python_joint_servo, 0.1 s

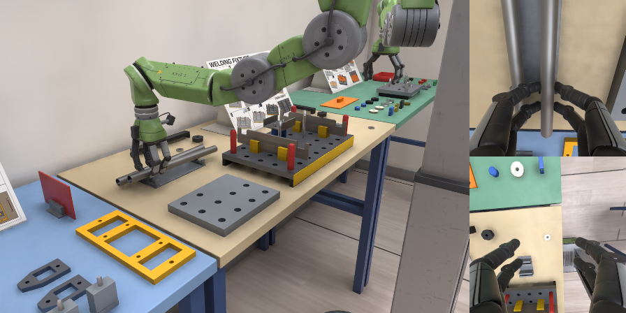R joints 66 -18 89 35 129 136 -114, 255 -584 1050, 0 0 -100, -100 6 0, 87, tips 18 -52 147, 18 52 147, -18 52 147, -18 -52 147. L joints 13 6 44 44 37 -114 24, 547 303 907, 0 0 -100, -100 1 0, 16, tips 18 15 146, 18 -16 146, -18 -16 146, -18 15 145. Torso joints 840. Base. Camera -210 883 1322, 58 -72 -38, -78 -63 -1
right.servo_j([1.151, -0.306, 1.558, 0.616, 2.247, 2.379, -1.990])
right.gripper.move(0.087)
right.move_thumb(0.018, -0.052, 0.147)
right.move_index(0.018, 0.052, 0.147)
right.move_middle(-0.018, 0.052, 0.147)
right.move_ring(-0.018, -0.052, 0.147)
left.servo_j([0.223, 0.100, 0.764, 0.767, 0.653, -1.987, 0.426])
left.gripper.move(0.016)
left.move_thumb(0.018, 0.015, 0.146)
left.move_index(0.018, -0.016, 0.146)
left.move_middle(-0.018, -0.016, 0.146)
left.move_ring(-0.018, 0.015, 0.145)
torso.move(0.840)
base.move(0.000, 0.000, 0.000)

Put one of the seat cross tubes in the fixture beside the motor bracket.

right.servo_j([1.153, -0.305, 1.557, 0.616, 2.248, 2.379, -1.991])
right.gripper.move(0.088)
right.move_middle(-0.018, 0.053, 0.147)
left.servo_j([0.197, 0.056, 0.873, 0.777, 0.720, -2.102, 0.516])
left.gripper.move(0.001)
left.move_thumb(0.018, -0.006, 0.136)
left.move_index(0.018, 0.012, 0.131)
left.move_middle(-0.018, 0.012, 0.132)
left.move_ring(-0.018, -0.010, 0.133)
